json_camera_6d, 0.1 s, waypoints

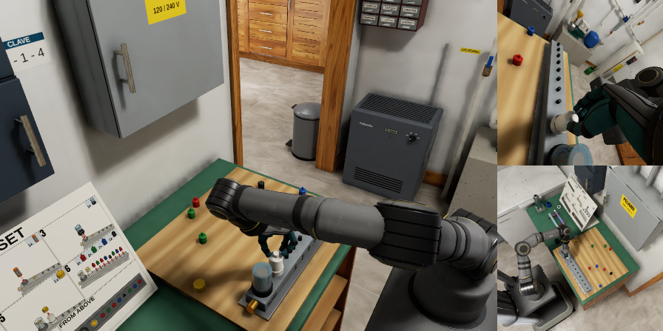R 60 190 850, 2 83 56, 95 -19 24, 21, tips 12 23 104, 18 56 106, 3 56 105. Base. Camera 1579, -2 -82 -57
{"arm": {"position": [0.060, 0.190, 0.850], "rotation": [-0.304, -0.532, 0.790, 0.952, -0.189, 0.239], "gripper": 0.021, "thumb": [0.012, 0.023, 0.104], "index": [0.018, 0.056, 0.106], "middle": [0.003, 0.056, 0.105]}, "base": [0.000, 0.000, 0.000]}

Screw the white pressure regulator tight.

{"arm": {"position": [0.059, 0.189, 0.847], "rotation": [-0.883, -0.250, 0.398, 0.470, -0.510, 0.721], "gripper": 0.021, "thumb": [0.012, 0.023, 0.104], "index": [0.018, 0.057, 0.105], "middle": [0.003, 0.057, 0.105]}, "base": [0.000, 0.000, 0.001]}
